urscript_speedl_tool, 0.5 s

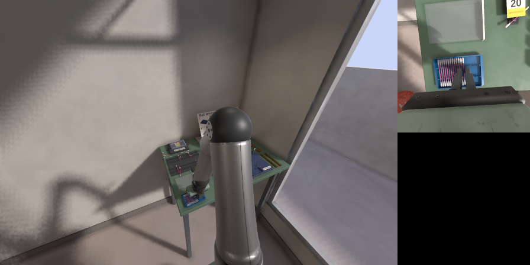R -17 697 452, -13 96 26, 90 0 43, 7. Base. Camera 719, 0 53 85, 100 0 0

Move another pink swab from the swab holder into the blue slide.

speedl(in_tool([0.052, -0.003, -0.033, -0.01, -0.02, 0.05]), a=5)
rq_move(212)
set_base([0.000, 0.000, 0.000])
